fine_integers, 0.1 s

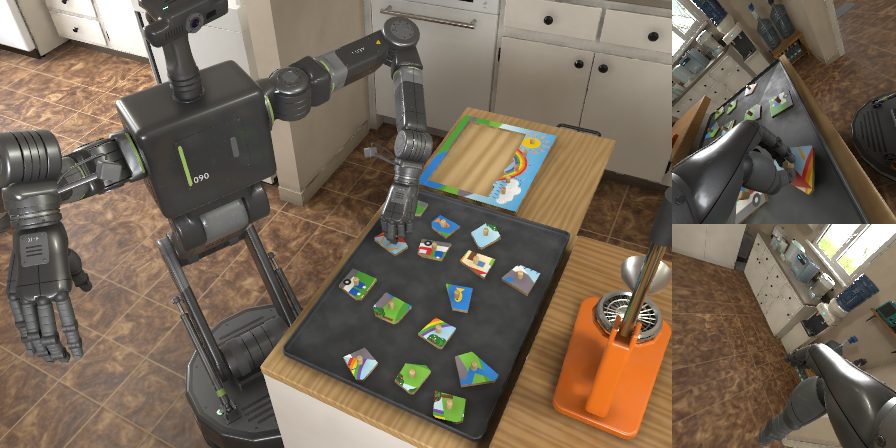R 530 -350 460, 0 0 -100, 92 -39 0, 96, tips 15 -12 123, 21 106 124, 4 106 125, -13 107 122, -28 104 102. L 280 326 30, 0 0 -100, -58 82 0, 6, tips 15 -34 125, 24 -54 126, 6 -56 126, -10 -40 66, -21 -39 59. Base. Camera 1195 -278 1102, -66 32 -68, 51 86 -8
52974,-34967,46002,-26169,-17367,26,9600,1495,-1203,12306,2111,10564,12424,395,10632,12533,-1254,10667,12163,-2814,10435,10223,27999,32640,3013,9525,-29936,-53,554,1481,-3415,12478,2402,-5358,12644,596,-5581,12604,-962,-4033,6569,-2136,-3940,5944,0,0,0

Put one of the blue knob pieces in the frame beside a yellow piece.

52960,-34954,46011,-26164,-17364,38,9600,1492,-1200,12307,2112,10562,12425,393,10631,12533,-1256,10666,12164,-2816,10434,10224,28008,32685,3533,9529,-29934,-54,0,1581,-4015,12278,2302,-5358,12444,598,-5259,12363,-962,-4033,6270,-2130,-3937,5665,9,-4,-1
